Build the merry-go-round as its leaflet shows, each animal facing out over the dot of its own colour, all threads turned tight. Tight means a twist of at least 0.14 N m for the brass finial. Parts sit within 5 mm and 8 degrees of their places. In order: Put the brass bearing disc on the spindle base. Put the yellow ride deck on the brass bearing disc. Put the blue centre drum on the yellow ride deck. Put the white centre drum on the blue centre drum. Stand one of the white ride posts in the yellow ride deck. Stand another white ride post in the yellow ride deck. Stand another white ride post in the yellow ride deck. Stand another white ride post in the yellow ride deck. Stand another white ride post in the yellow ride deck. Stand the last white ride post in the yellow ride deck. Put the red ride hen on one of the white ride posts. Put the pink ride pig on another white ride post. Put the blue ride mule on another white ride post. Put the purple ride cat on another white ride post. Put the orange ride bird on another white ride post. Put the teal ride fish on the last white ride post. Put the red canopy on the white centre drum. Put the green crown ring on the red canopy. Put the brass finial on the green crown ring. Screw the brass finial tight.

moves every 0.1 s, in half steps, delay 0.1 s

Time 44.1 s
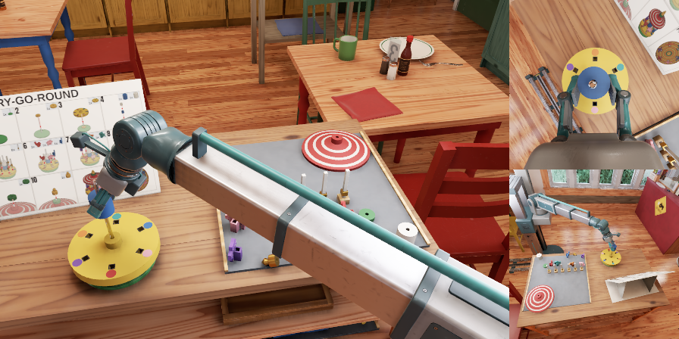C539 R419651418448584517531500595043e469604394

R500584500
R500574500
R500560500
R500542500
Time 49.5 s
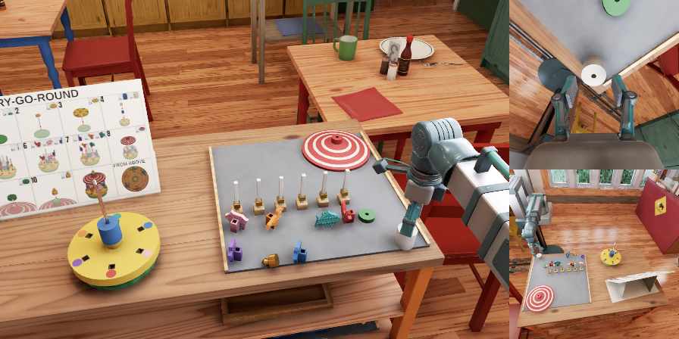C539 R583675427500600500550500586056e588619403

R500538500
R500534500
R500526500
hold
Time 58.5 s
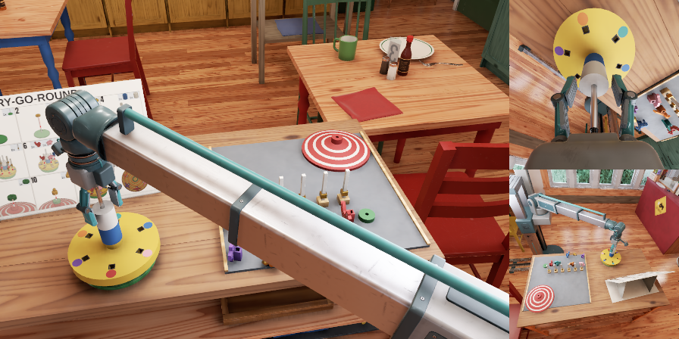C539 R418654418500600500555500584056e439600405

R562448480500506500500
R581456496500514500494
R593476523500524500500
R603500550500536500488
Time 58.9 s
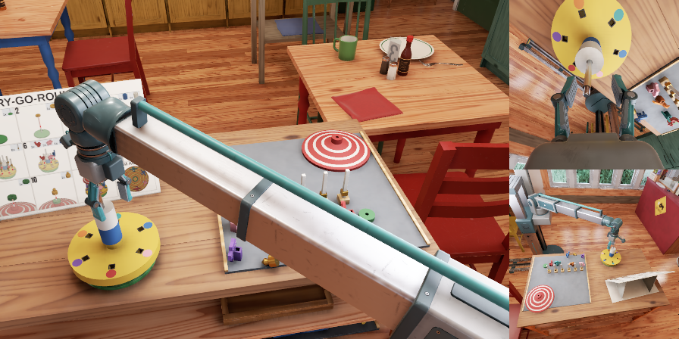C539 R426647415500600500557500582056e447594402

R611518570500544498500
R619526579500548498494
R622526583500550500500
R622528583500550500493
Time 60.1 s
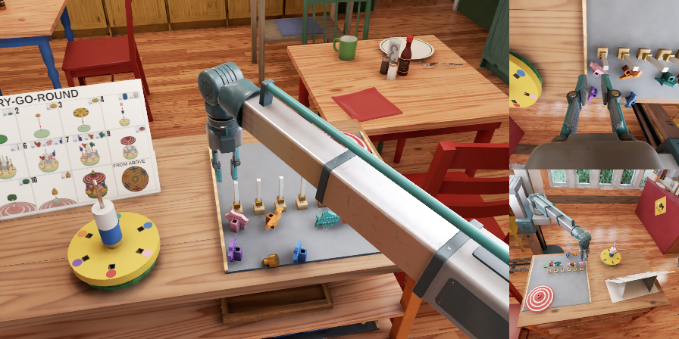C539 R481657450500600499598500520022e497603431

R512518507
hold
R500502502500500500500
hold
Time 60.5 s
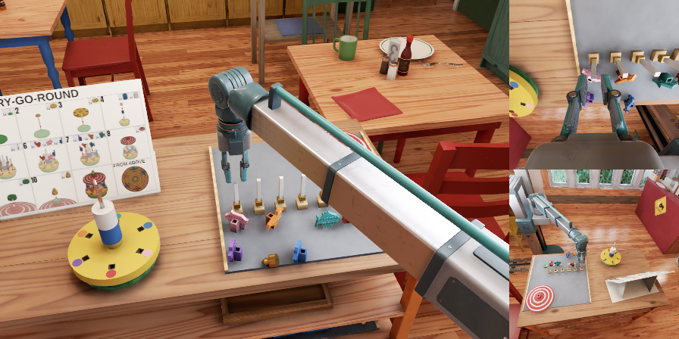C539 R485660452500600500599500515022e500606432

hold
R498512498
R498526498
R498540498
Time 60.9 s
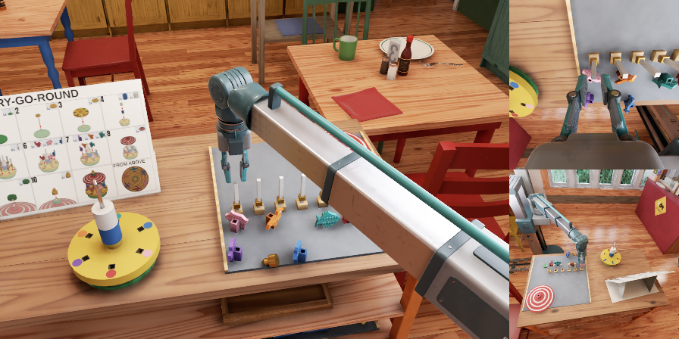C539 R485660452500600500599500515022e500606433

R500544500
R500540500
R500530500
hold
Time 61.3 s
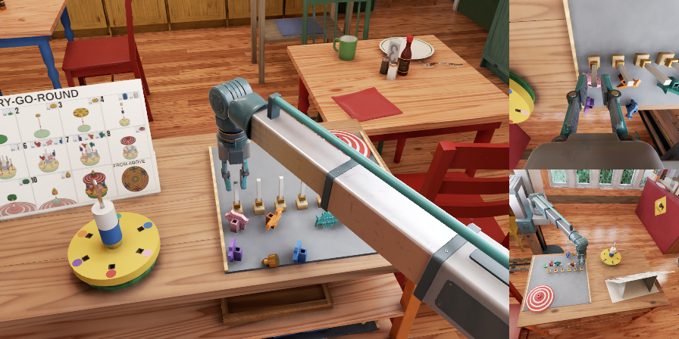C539 R485667452500600500599500515022e500612432

hold
hold
R500500500500500500478
hold
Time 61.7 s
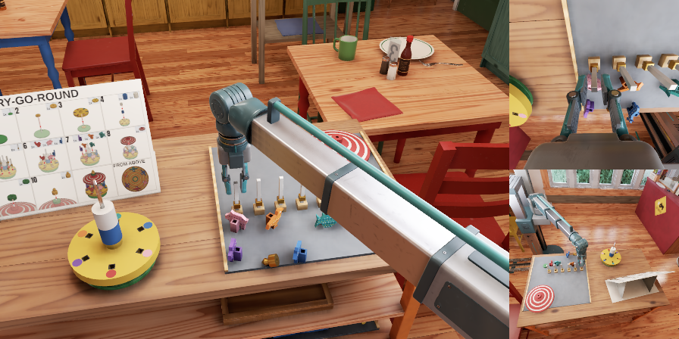C539 R485669452500600500599500515022e500614432

hold
hold
hold
hold
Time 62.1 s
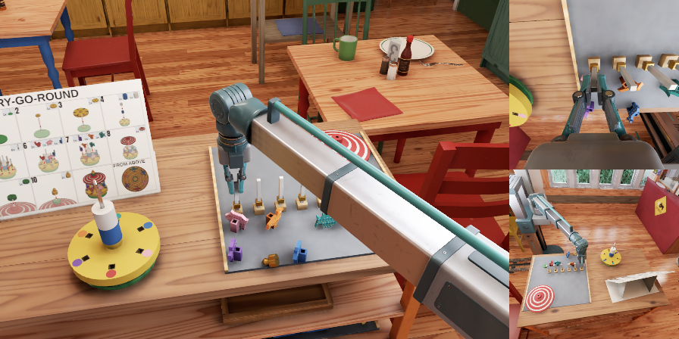C539 R485669452500600500599500515008e500614432

hold
hold
R500480500
R498458498
R493424491500498500500
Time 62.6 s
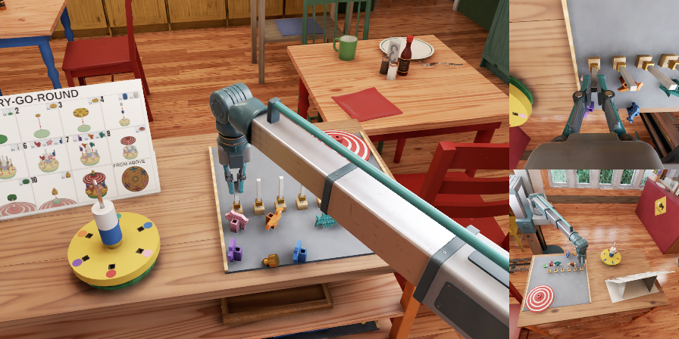C539 R485669452500600500599500515008e500613432

R481406479500496500500
R459410453500490500500
R437434427500484500500
R419464406500480500500
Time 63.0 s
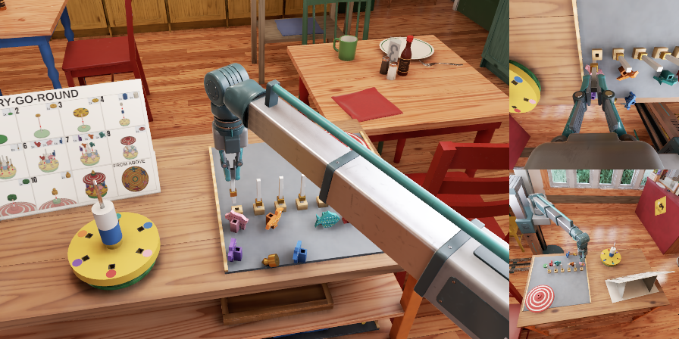C539 R482655449500600500598500517008e498602430

R407484397500478500500
R405494393498478500500
R404498391498476500500
R406500391498476500500
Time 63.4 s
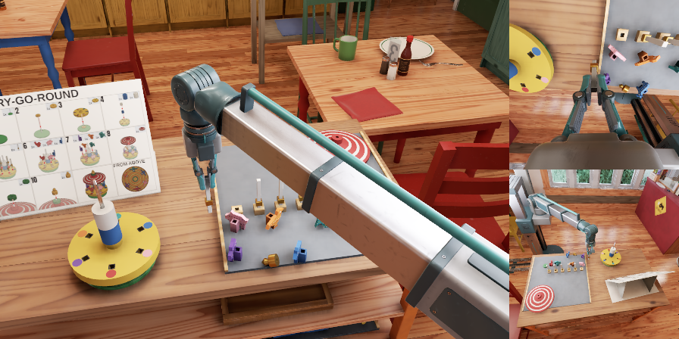C539 R468651434500600501596500529008e485598416

R404500391500476500500
R406500391500476502500
R403502393500476502500
R401502397500476502500
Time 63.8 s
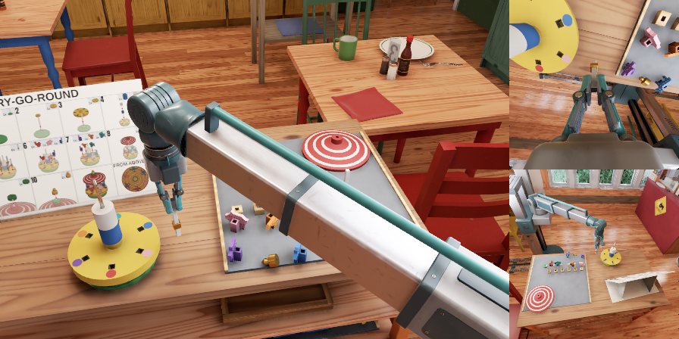C539 R452651416501600500591499542008e471597400

R394500406498478500500
R381500431498478500500
R370500463498478500500
R367500504500480500500
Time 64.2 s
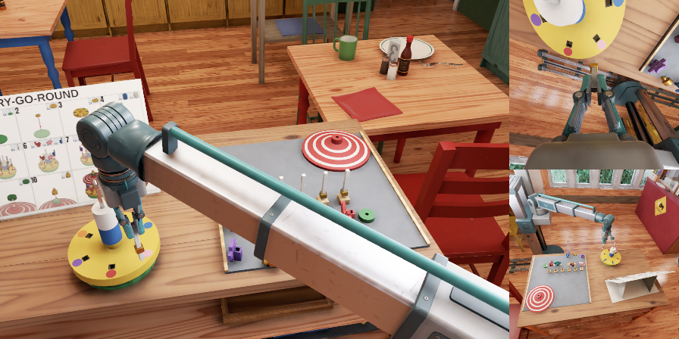C539 R435651400500600500585500553008e456597387

R371500535500484500500
R388500550500488502500
R406504549500490502500
R437512536
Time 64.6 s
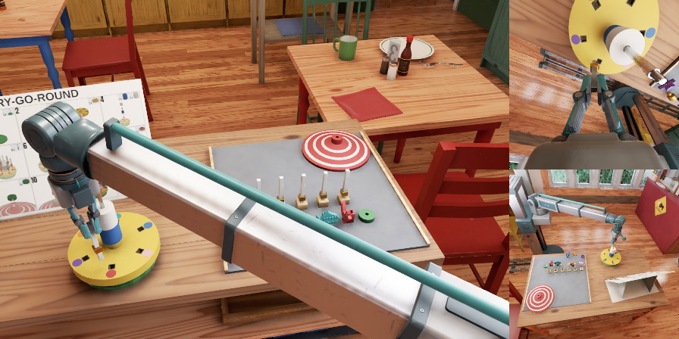C539 R414651403501600500579500561008e435597391

R462520521
R483520509
hold
hold
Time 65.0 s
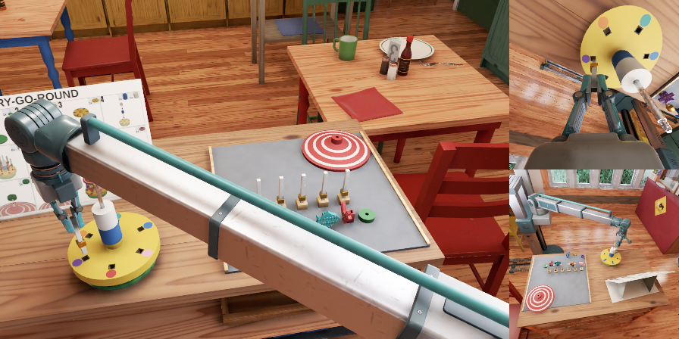C539 R406653408500600500577500563008e427599396

R500500500
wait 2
R500502500500498500500
R500506500
R498512498500496500500
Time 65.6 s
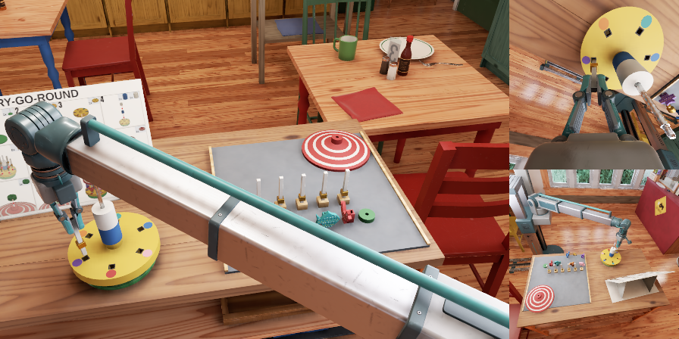C539 R406654408500600500577500564008e427600396

R498514498500496500500
R498516498
R498514498
R500516500
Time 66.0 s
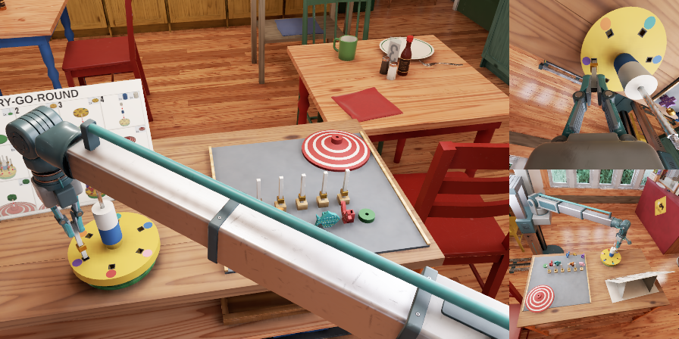C539 R405656408500600500576500565008e427602396

R500514500
R500516500
R500516500
R500516500
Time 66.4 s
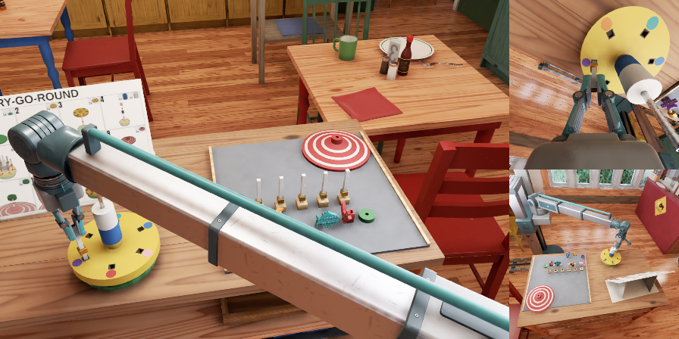C539 R405659408500600500576500565008e427604395

R500516500
R500514500
R500510500
hold
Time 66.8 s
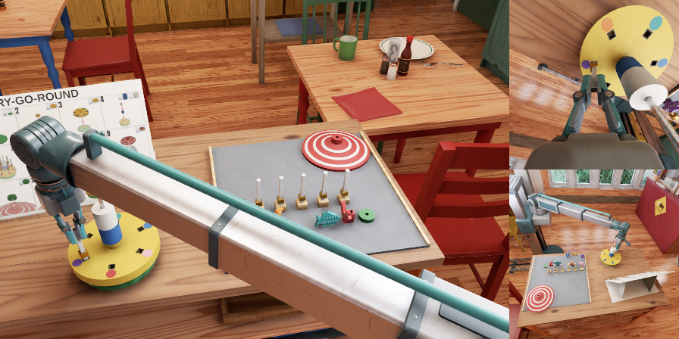C539 R405661408500600500576500565008e427606395

hold
hold
R500500500500500500513
hold
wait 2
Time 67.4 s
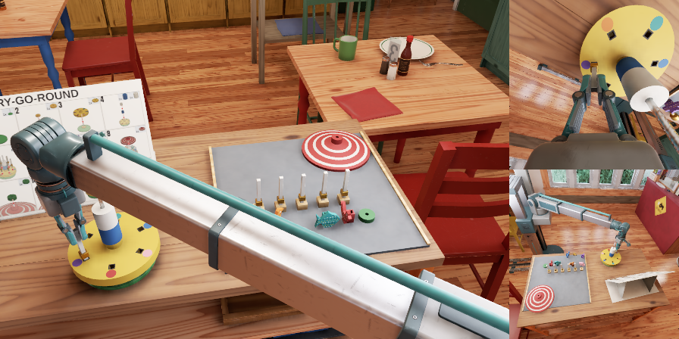C539 R405662408500600500576500565012e427607395

hold
hold
R500490500
R500470500
R506440496
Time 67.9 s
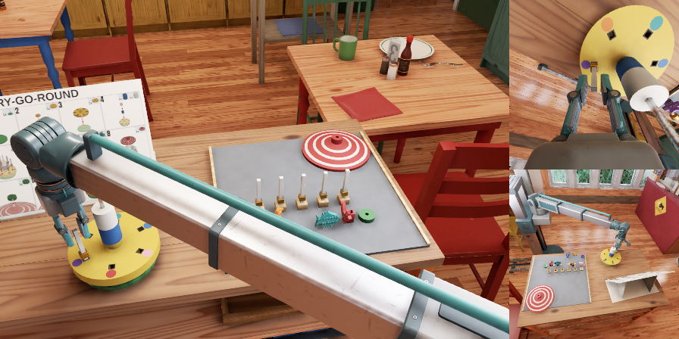C539 R405661408500600500576500565021e427607395

R515412491500502500500
R538410479500506500500
R569430459500514500500
R600464447500520500500
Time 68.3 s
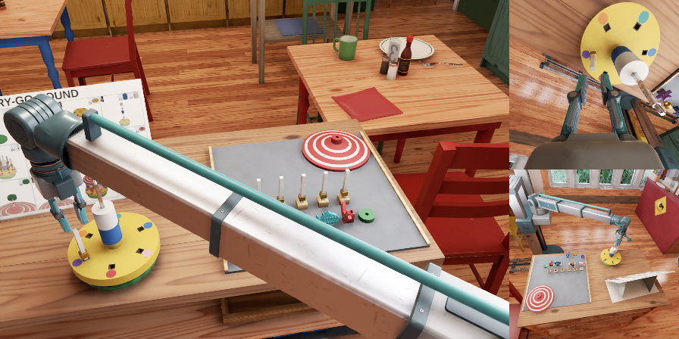C539 R408648406500600500577500564021e429596394

R622494445500522500500
R633512465500524500500
R635520498500524498500
R630520535500524498500
